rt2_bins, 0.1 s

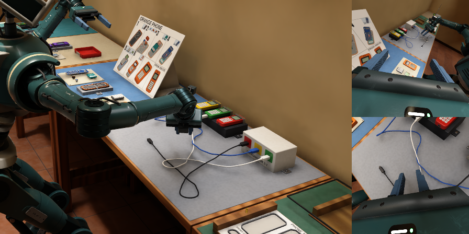R 466 -384 85, 36 52 -77, 82 -57 1, 30. L 427 243 298, 28 -89 -37, -94 -33 8, 110. Base. Camera -308 -1578 782, 48 77 -41, 86 -51 3

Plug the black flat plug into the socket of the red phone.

0 120 134 127 128 129 142 186 128 128 128 128 128 128 0 128 128 128
